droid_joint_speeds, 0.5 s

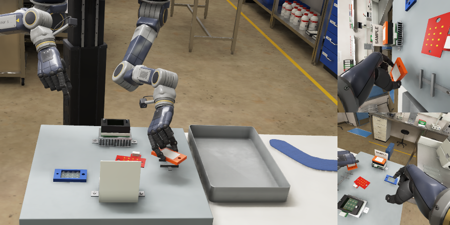R joints 80 86 -73 120 72 -70 71, 467 -260 224, 16 40 -90, 93 -38 0, 39, tips 15 10 124, 15 84 125, 6 43 74, -10 40 66, -21 39 59. L joints -43 53 43 64 -16 -58 -75, 681 -10 79, 54 28 -80, -46 89 0, 32, tips 15 -15 124, 15 -79 126, 6 -45 63, -10 -43 56, -22 -42 51. Torso joints 587. Base. Camera 1785 -678 815, -78 46 -42, 47 88 10

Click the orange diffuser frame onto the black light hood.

[0.00, 0.00, 0.00, 0.00, 0.00, 0.00, 0.00, 0.59, 0.000, 0.000, 0.000, 0.000, 0.000, 0.000, 0.000, 0.000, 0.000, 0.000, 0.000, 0.000, 0.000, 0.000, 0.000, 0.04, -0.11, 0.01, 0.30, 0.61, -0.56, -0.77, 0.82, 0.000, 0.000, 0.000, 0.000, 0.000, 0.000, 0.000, 0.000, 0.000, 0.000, 0.000, 0.000, 0.000, 0.000, 0.000, 0.000, 0.000, 0.000, 0.000]
